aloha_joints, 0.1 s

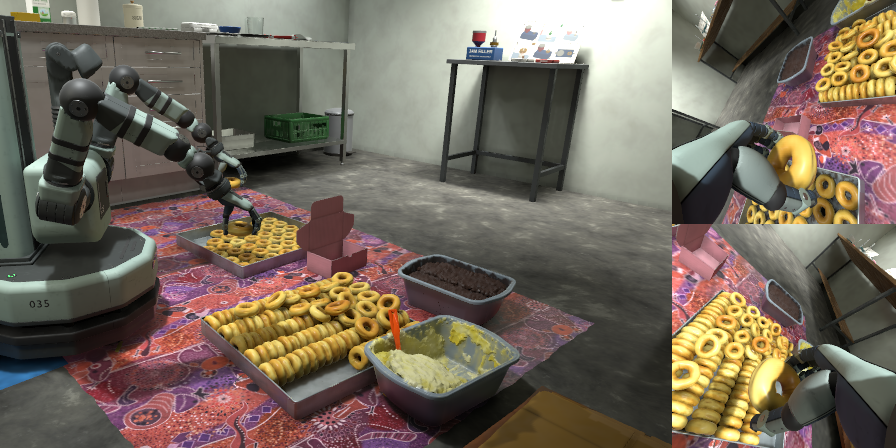R joints 166 20 3 116 13 -12 -21, 507 -259 377, 0 0 -100, 100 8 0, 61, tips 13 2 105, 18 76 106, 3 76 105, -10 72 102. L joints 163 -2 -18 116 -19 -11 -10, 505 256 376, 0 0 -100, -100 9 0, 60, tips 12 -3 104, 18 -76 105, 3 -76 105, -11 -70 102. Torso joints 18. Base. Camera 442 -1584 834, 23 92 -31, 97 -23 4
[2.848, -0.030, -0.313, 2.029, -0.333, -0.197, -0.175, 0.75, 0.012, -0.003, 0.104, 0.018, -0.076, 0.105, 0.003, -0.076, 0.105, -0.011, -0.070, 0.102, 2.893, 0.355, 0.055, 2.019, 0.221, -0.213, -0.358, 0.75, 0.013, 0.002, 0.105, 0.018, 0.076, 0.106, 0.003, 0.076, 0.105, -0.010, 0.072, 0.102, 0.018, 0.000, 0.000, 0.000]

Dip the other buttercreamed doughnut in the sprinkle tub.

[2.850, -0.030, -0.314, 2.029, -0.333, -0.197, -0.175, 0.71, 0.012, -0.004, 0.104, 0.018, -0.074, 0.105, 0.003, -0.075, 0.105, -0.011, -0.070, 0.102, 2.894, 0.355, 0.054, 2.019, 0.221, -0.215, -0.358, 0.71, 0.013, 0.005, 0.105, 0.018, 0.075, 0.106, 0.003, 0.075, 0.105, -0.010, 0.072, 0.102, 0.018, 0.003, 0.053, -0.046]
